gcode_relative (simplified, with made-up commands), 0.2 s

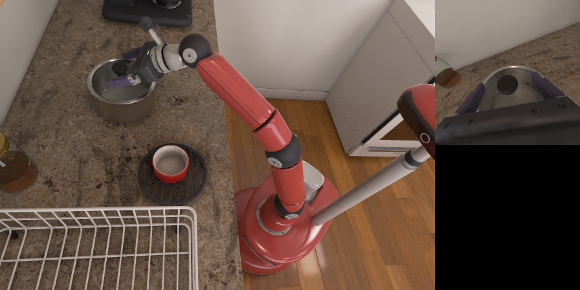R 319 -579 1046, 47 -74 -48, -85 -53 -1, 100. Camera 606 -81 1556, -49 -26 -83, -65 75 15

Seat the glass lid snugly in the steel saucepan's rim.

G91 G1 X-1.6 Y2.0 Z2.9
